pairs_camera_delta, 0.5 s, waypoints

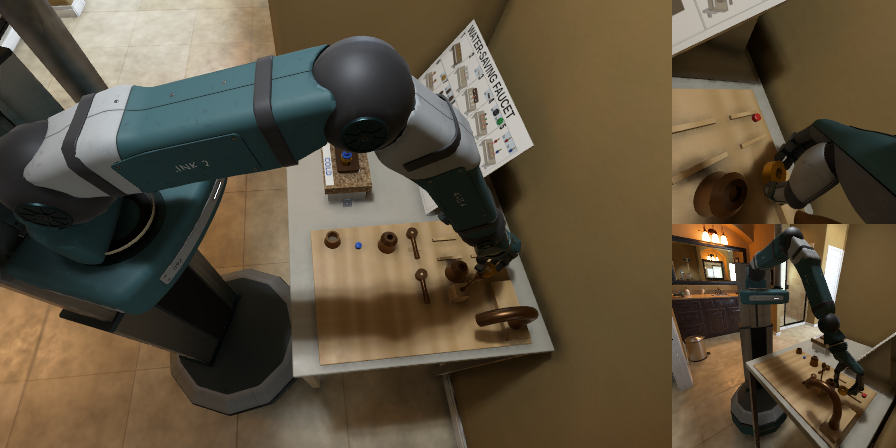R 344 97 752, 3 68 73, 91 -33 27, 28, tips 15 24 124, 23 67 125, 7 67 126. Base. Camera 772, 2 -47 -88

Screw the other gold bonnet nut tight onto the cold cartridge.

position x=-58 y=-79 z=-40 rotation rx=+0.0 ry=-2.6 rz=-4.4 grip=-16 thumb thumb_x=+0 thumb_y=+10 thumb_z=-2 index index_x=+0 index_y=-5 index_z=-1 middle middle_x=-1 middle_y=-6 middle_z=-2 | base forward=+0 left=+0 turn_left=+0.0
